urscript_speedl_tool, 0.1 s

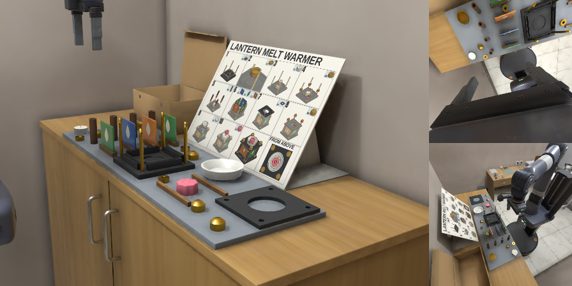R -301 139 1291, 0 100 -1, 55 0 -84, 110. Base. Camera 414, 0 29 96, 100 -1 0

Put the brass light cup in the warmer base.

speedl(in_tool([0.200, -0.129, 0.166, -0.03, 0.06, 0.01]), a=5)
rq_move(93)
set_base([0.000, 0.000, 0.00])
